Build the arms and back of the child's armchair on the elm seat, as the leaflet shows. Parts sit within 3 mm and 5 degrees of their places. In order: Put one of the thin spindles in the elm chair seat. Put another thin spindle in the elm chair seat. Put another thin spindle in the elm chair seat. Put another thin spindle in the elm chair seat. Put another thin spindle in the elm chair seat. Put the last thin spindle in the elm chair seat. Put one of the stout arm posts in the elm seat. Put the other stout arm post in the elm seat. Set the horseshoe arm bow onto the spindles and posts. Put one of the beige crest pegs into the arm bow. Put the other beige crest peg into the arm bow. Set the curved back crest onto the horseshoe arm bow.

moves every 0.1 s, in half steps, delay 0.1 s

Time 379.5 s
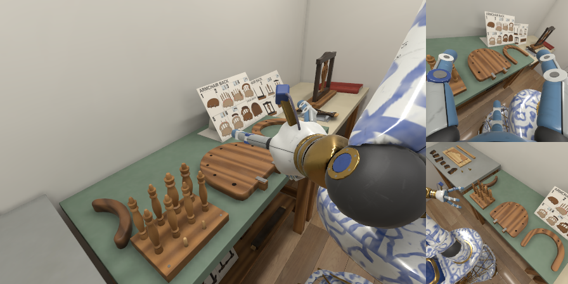C527 R530555347493531595598521500142t500418647i571541647m429541647e585486328

hold
R500494500
R500480500e500482500
R500466500e500464498
R500462500e498458498
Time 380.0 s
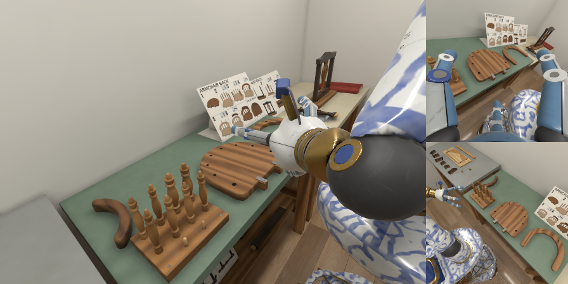C527 R530551347493531595598521500142t500418647i571541647m429541647e585482328

R500470500e498466498
R500484502
hold
R500498500
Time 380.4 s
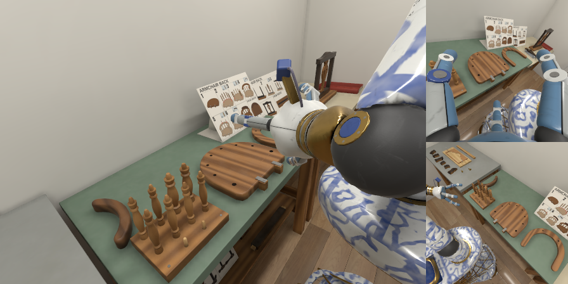C527 R530547347493531595598521500142t500418647i571541647m429541647e585478328

hold
hold
hold
B502506507
B507518521
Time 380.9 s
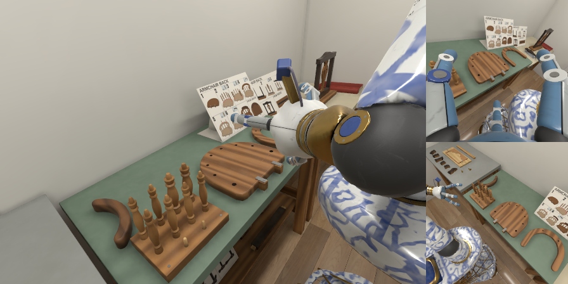C527 R529546346492531595598521501142t500418647i571541647m429541647e584478327

B510529532
B511532536
B509527532
B506516519
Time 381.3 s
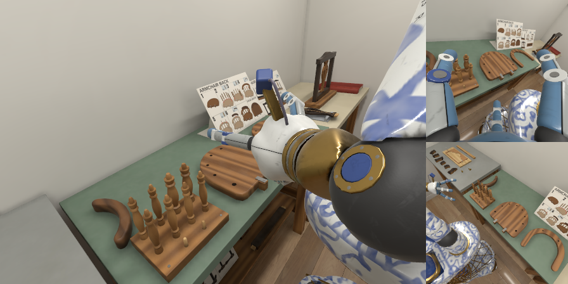C527 R517547332484531594597521510142t500418647i571541647m429541647e576478320

hold
hold
hold
hold
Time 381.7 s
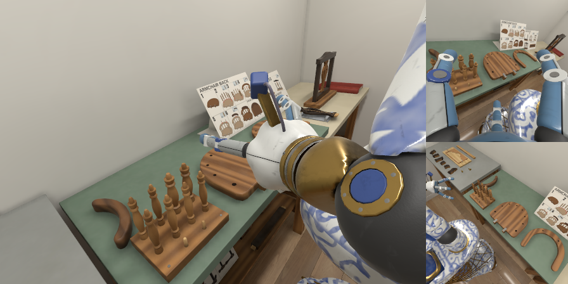C527 R516546330482531593597521512142t500418647i571541647m429541647e573478317

hold
hold
hold
hold
R496502503496504509500t500506500i495497500m505497500
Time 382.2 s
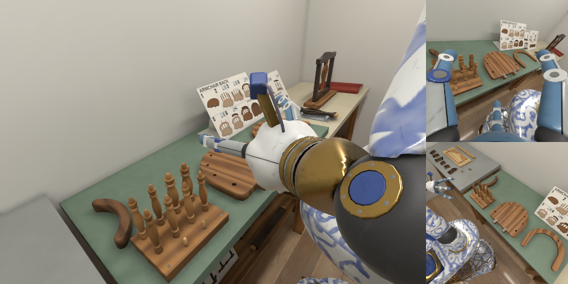C527 R515547330482531593597521512142t500418647i571541647m429541647e573478317

R491502508491508516500t500512500i490494500m510494500
R488504511488512523500t500511500i490494500m510494500
R486506511485514527500t500509499i491495499m509495499
R486506511483514530500t500506500i491495500m509495500
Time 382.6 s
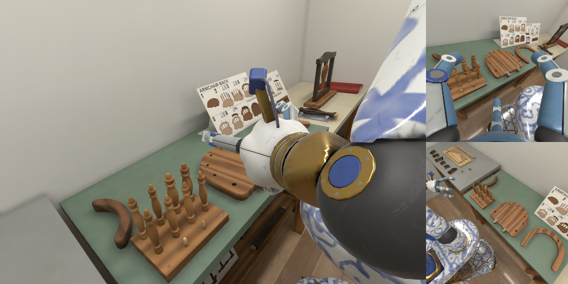C527 R513548331484536592594535503123t500430647i560535647m440535647e572477319

R488504512483514530500t500505500i490495500m510495500
R486506513483514530500t500506500i490494500m510494500
R486506513485514529500t500507500i490494500m510494500
R486506513485514529500t500508500i490494500m510494500
